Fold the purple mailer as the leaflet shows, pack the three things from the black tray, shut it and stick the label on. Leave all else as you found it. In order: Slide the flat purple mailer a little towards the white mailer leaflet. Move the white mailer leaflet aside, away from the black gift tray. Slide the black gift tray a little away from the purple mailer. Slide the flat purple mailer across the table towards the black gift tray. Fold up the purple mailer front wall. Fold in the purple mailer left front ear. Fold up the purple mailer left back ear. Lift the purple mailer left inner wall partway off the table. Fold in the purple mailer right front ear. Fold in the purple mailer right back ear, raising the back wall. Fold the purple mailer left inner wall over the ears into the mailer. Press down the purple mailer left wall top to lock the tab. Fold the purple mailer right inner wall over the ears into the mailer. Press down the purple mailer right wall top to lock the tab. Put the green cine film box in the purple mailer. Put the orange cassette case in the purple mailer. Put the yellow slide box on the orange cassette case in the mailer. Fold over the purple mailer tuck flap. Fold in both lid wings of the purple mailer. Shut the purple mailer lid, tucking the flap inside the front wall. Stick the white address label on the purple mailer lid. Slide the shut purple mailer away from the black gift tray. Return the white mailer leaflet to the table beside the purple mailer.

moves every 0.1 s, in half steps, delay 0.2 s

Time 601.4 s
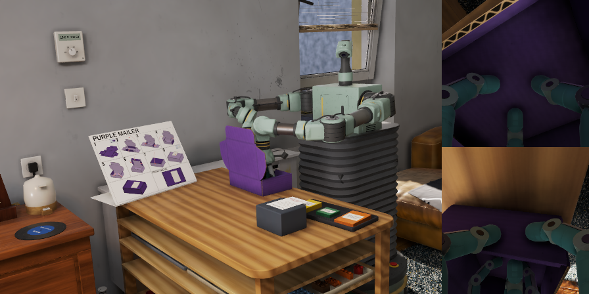C512 R525630753493595468600508504029t500477642i519505640m478512642e516571840 L538638722500600500555500417039t500528646i524487646m477486646e603581697

R510522497516502516500t500486505i517516507m490508505 Lm491496504
R506520501516504516500t500497501i502506502m498502501
R504518502514504514500t500509498i488495497m510495498 Lt500502501
R504516502511504514500t500510497m511494497 Li506493503
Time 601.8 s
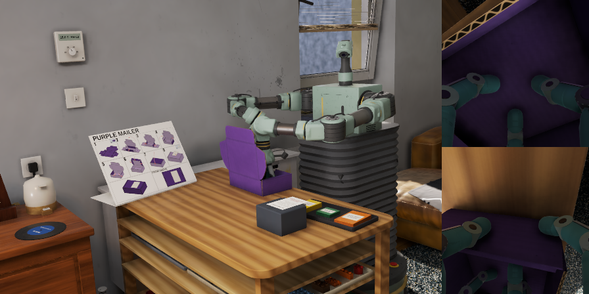C512 R526632753484596476598517504061t500462648i534519648m467519647e516569834 L538638722500600500555500417040t500528647i524487646m475486647e603581697

R503516503510502512500t500508498i489493497
R503514503509502514500t500505499i492497498m509497498
R503514503506500511500t500505499i493498498m509497498 Lm492497503
R503512503503500510500t500506498i493499498m510496497 Li506492503
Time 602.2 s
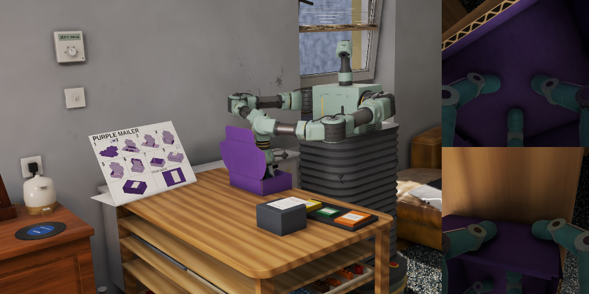C512 R526634753476596483597525503044t500470646i525513646m472514646e517567829 L538638722499600500555501417040t500528647i524487647m475486647e603581697

R501512504498500507500t500507498i492498498m511496497
R501510504495500507500t500507498i491496497m511496497 Lt500502501
R501508504491500505500t500507498i490496497m511496496 Li507492503
R499506506489498506500t500507498i490496497m511496496
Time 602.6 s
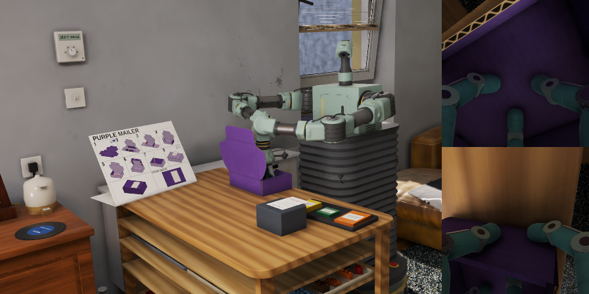C512 R526635754470594484595530503032t500475645i520510644m477511645e517566827 L538638722499600500555501417040t500528647i524487647m475486647e603581697

R498508507488498505500t500507498i490496497m513496496 Li507491503
R498508507487498503500t500507498i490497496m514495495
R499506506486498499500t500506498i490497496m515494494
R498506504485498494500t500506497i490497495m517494493
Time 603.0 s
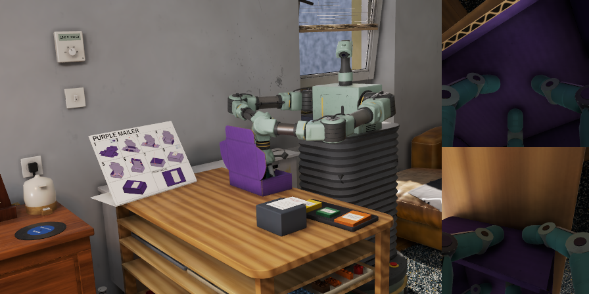C512 R526636755468592477594533502027t500479644i516507643m476510645e517568831 L538638722499600500555501417040t500528647i524487646m475486647e603581697

R498506504484496490500t500509497i488495495m520492492 Lm493497502
R498504504484496490500t500509496i487495494m521492491
R498504504484496490500t500509496m522491490 Li508491503
R498502504484496490500t500509496i487498494m524490488 Lt500503501i508491503
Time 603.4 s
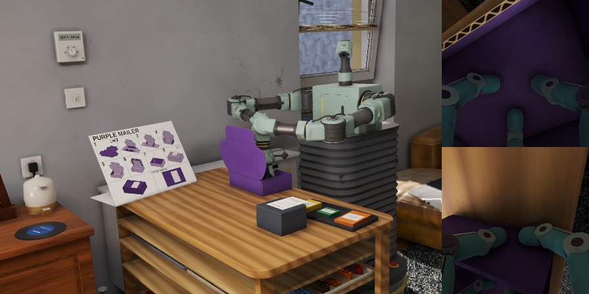C512 R526636755471591470595531501023t500481643i514504642m477510645e516570835 L538638722499600500555501417040t500528647i524487646m475486647e603582697

R498502504483496488500t500509496i487499494m526489487
R498502504484496490500i486499494m527488486 Li508490503m493498502
R500500503488496492500t500509496i485500493m528487484 Lm493498503
Ri484500493m529486483
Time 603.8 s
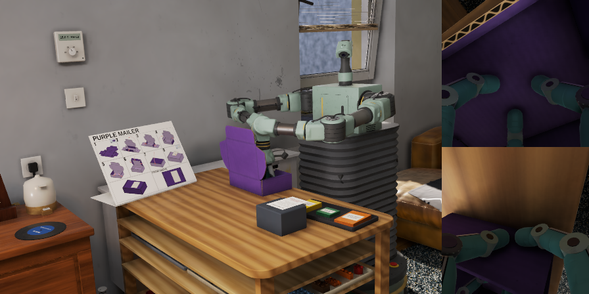C512 R526636755478589460597524500019t500485642i512502641m477510646e516575844 L538638722500600500555500417040t500528646i524486646m475485646e603581697

R500500500t500508496i484500492m530485481 Lt500503502i508490504
Rt500509496i483500492m531484480 Lm493499503
Ri482500491m532484479
Rt500510495i481501490m533483478
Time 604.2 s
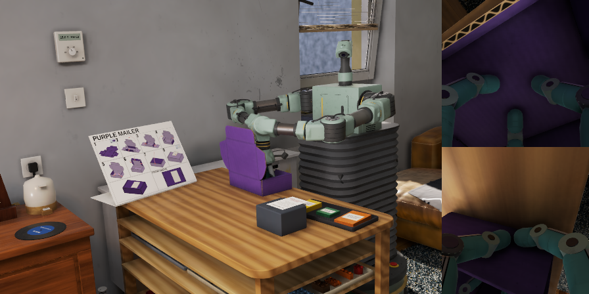C512 R526636756480588458597523500018t500486642i511501641m477510646e516577846 L538638722499600500555500417040t500528646i524486646m475485646e603581697

Rt500510495i480501490m532484478 Li509490504
Rt500513494i477499488m532484477
Rt500512494i477497487m527486480 Lt500504502i509489504
Rt500512494i476497486m528486479
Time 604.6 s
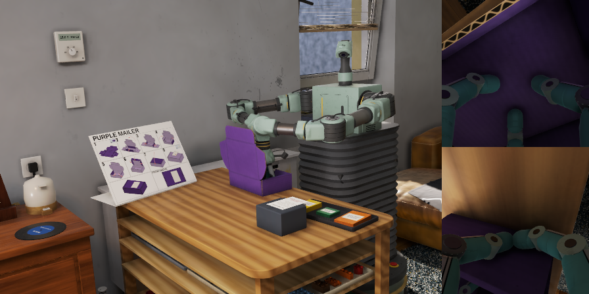C512 R525636756480588458597523500007t500490641i508501640m486505643e516577847 L538638722500600500555500417040t500528647i524487646m475486646e603581697

R503498497504500505500t500513493i476497485m530485477 Lm494499503
R505500493515504511500i475497484m531485475e498470457
R506500492524506516500t500514492i475497483m531484474e501452426
R506500492532508520500t500514491i474496482m532484473e506446407 Lt500503501
R506502492528506518500e507454421 L504530499t500506501i511488503m491497502
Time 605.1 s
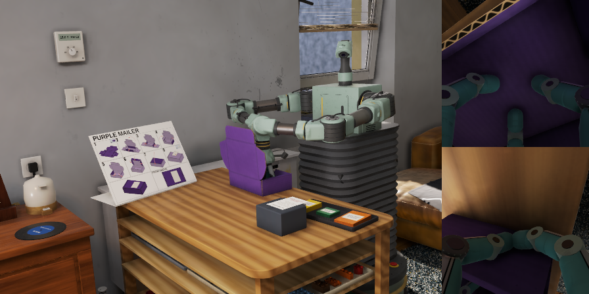C512 R526636756478589460597525500005t500491641i507500641m486505644e516575845 L537638723500600500555500417040t500528647i524486647m475486647e603581697

R505502493519504513500 L504516499i511489503
R503502495 L503494500t500495500i498501501m504502501
L498464504i496503500m505502500
L492430509503498503500t500493499i495505499
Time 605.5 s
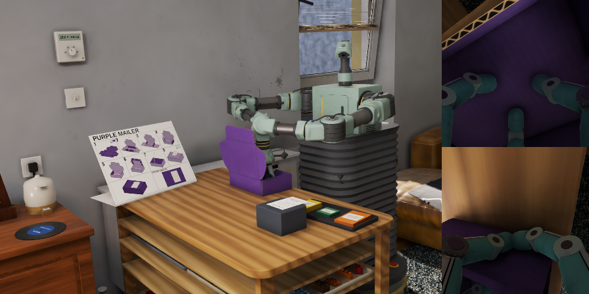C512 R526636756467591475594534501004t500491641i506500641m486504643e517568833 L537638723500600500555500417043t500529647i526483647m475487647e603582697

Ri477490481m531486476 L484394516508496509500t500494499i494505499m507503499
L474386525519492520500t500494499i495504499m506503499
L460396533531486531500t500495500i495503500m505503500
Rt500512493i480493485m528488480 L446424547544480541500t500496500i496503500m505503500
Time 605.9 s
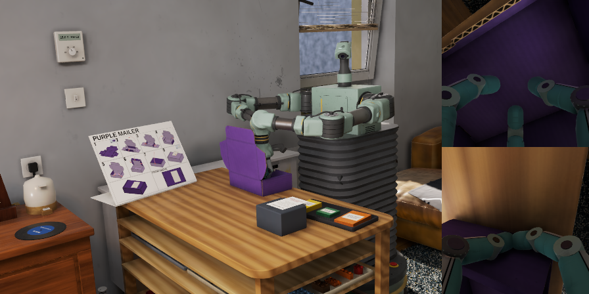C512 R526636755467591476594535501004t500491641i506500641m486504643e517568831 L535627724498600503556503417030t500522646i521487647m481489647e602574697

Rt500515490i477491481m531486476 L432454559550478547500t500496500i496503500m504503500
L427484568551478549500t500496500i495503500m505503500
L426504574551478549500t500496500i495503500m505503500
L433518573548478546500t500496500i495502500m505503500
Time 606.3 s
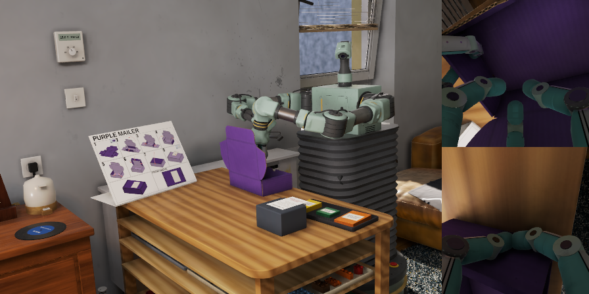C512 R526636755466591476594535501004t500490641i506499640m486504643e517568831 L526614732475594524560534428017t500516646i516491647m487493647e604581696

L444526564542482541500t500496501i495503500m505503500
L460524546531486531500t500496501i495503500m505503500
L479516528518492519500t500495500i495503500m505503500
Lt500494499i495503499
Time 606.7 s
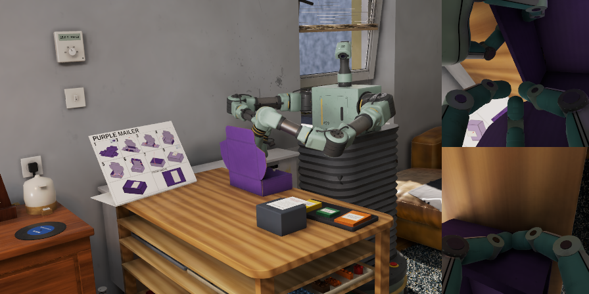C512 R526636755467591476594535501004t500491641i506499640m486504643e517568831 L514616744450576542555565447006t500511647i511494647m492496647e606600700

Lt500496499m502501499
Lt500494497i494504496m508504495
Li494503497m507504496
Lt500495498
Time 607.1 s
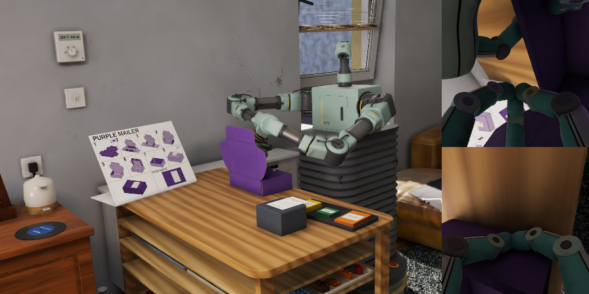C512 R526636755466591476594535501004t500491641i506499640m486504643e517568831 L512617747445571545552571452000t500508647i508496647m494496648e606603701

hold
R501502502
R503502503
hold
Lt500496497i495503497
hold
Lm506503496
Lt500496498
L503504500
L503518497
L506534495m506503497
L508544491
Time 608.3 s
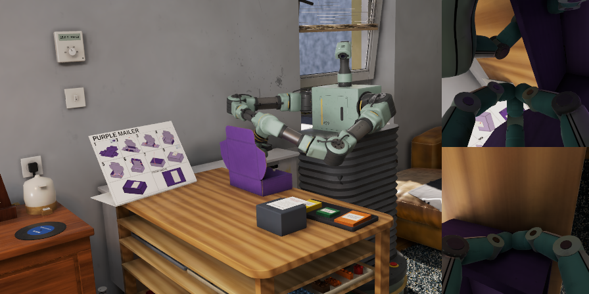C512 R526636755466591476594535501004t500491641i506499640m486504643e517568831 L512617747445571545552571452000t500508647i507496647m494497647e606604701

L508542491t500496498
L508538491t500497498
L510544490t500490494i483511488m518512487
L508542491t500482486i471519474m530519472
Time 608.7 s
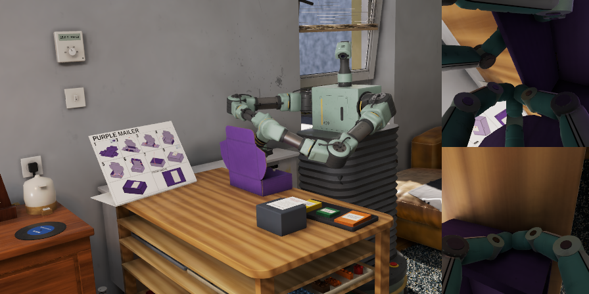C512 R526636756466591476594535501004t500490641i506499640m486504643e517568831 L513622746445570545552571452000t500504645i507494647m494494648e608607701

L506540492t500480483i466523465m535523463
Lt500483486i467523466
Lt500485487m533524464
L505530493t500486487i469524466m532524464
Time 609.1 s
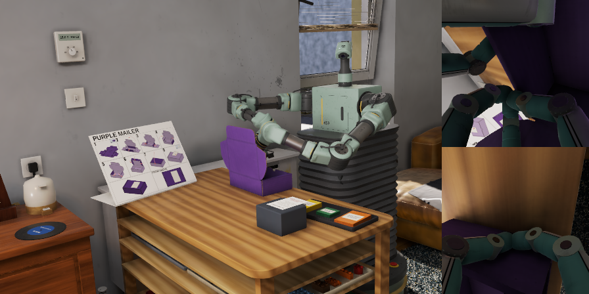C512 R526636756466591476594535501004t500491641i506499640m486504643e517568831 L513624745444570545551572452000t500498640i506492647m496491647e609609701

Lm531525464
Lt500487487i470524467m530525465
Li471524468
L506516492t500490490i474522472m527521470
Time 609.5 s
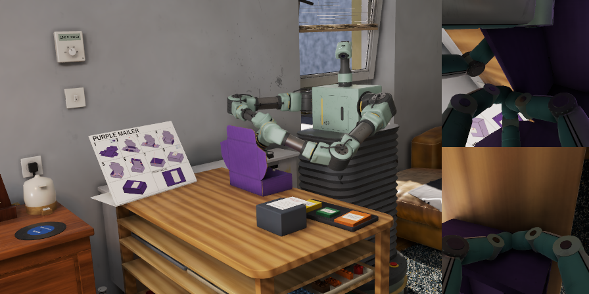C512 R526636756466591476594535501004t500491641i506499640m486504643e517568831 L513625745444570545551572452000t500497639i506492645m496491646e610609701

R501500502 L506494492t500501498i486515487m514513486
R501498502 L515472487t500520505i508502499m491500499
L532450479t500525507i516497503m482495503
R503498500 L555436470m483495503
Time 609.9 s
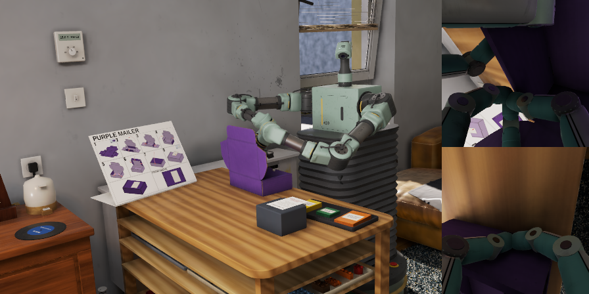C512 R526636756466591476594535501004t500491641i506499640m486504643e517568831 L513624745445570545552571452000t500501638i507494644m495493644e609607700

R503498500500500500500 L580434455t500509503i509495503m489496503
L601444440t500501501i502499501m497500501
L610460429t500498501i499500500m501501500
Rt499512493i480492484m529487478 L612474425i498500500m502501500
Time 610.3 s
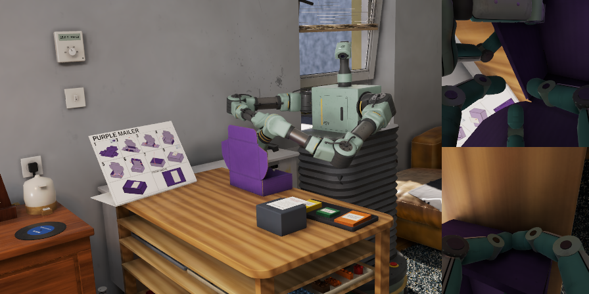C512 R526636756467591476594535501004t500491641i506499640m486505643e517567831 L522615739445571544552571452030t500523645i521490647m479489647e617604692

R503502500t499507497i486496491m524491485 L608486426t500498501i498500500m502501500
Rm523491485 L586492441i498500500m502501500
Rt499510495i483494488m526489482 L554498465t500498500i498500500m502501500
Rt499513492i480492484m529487478 Lt500499500
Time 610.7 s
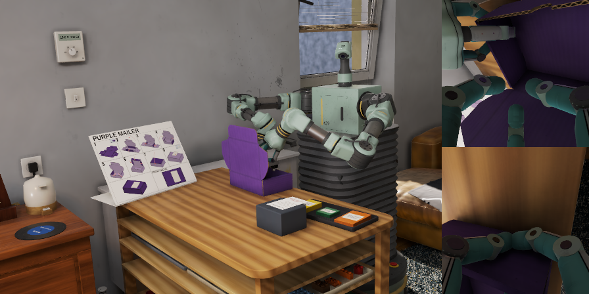C512 R526636755467591476594535501004t500490642i506499641m486505643e517567832 L537610728445571544552571452027t500521646i519490647m481490647e628603683

Rt499515490i477491480m532486474 Lt500499500m502500500
Ri477491481 Li499500500
hold
Lt500499501i498501500m501500500
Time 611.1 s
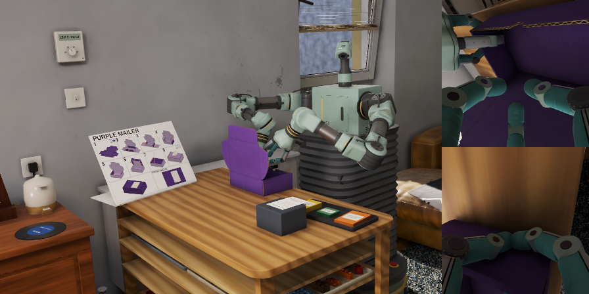C512 R526636755467591476594535501004t500491642i506499641m486505643e517567832 L544610724445571545552571452023t500519646i517490647m483491647e635603680

hold
L501500502
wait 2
B503501500
B510504500
L500502500 B522508499
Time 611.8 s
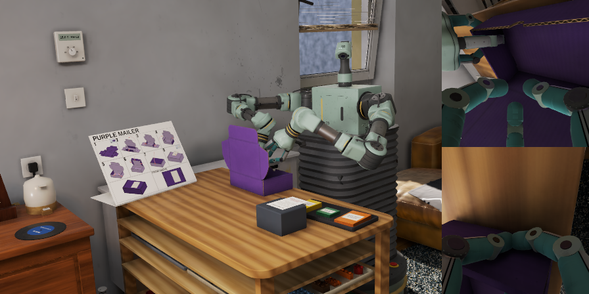C512 R526636755467591476594535501004t500491641i506500640m486505643e517567831 L544610724445571545552571452020t500518647i515491647m484491647e635603680

Rt499512493i480492484m529486477 B533512499
Rt500506496i485496490m523489484 B542515499
Rt500506497i485496490m522489485 B548517499
Ri485497490m521489485 B551518499
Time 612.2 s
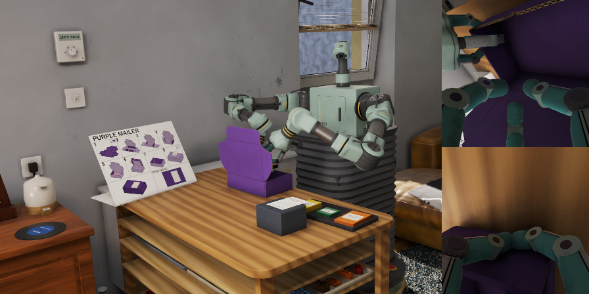C512 R520636747467591476594535501004t500490642i507499641m487506643e512568825 L538609715445571545552571452020t500518647i515491647m484491647e630603673

B549518499
B544516499
B538513499
Ri484497489m520488486 B529510499
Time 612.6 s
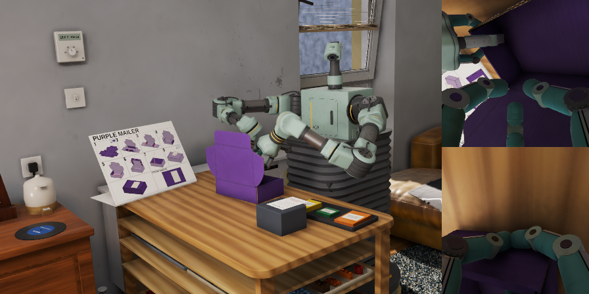C512 R506636727467591477594534501005t500489642i507498641m487506643e497567804 L523610695446571545552571452020t500518647i515491647m484491647e615603651

B517506499
hold
Rt500509495i482497488m521487485
Rt500508496i483497489m520488486
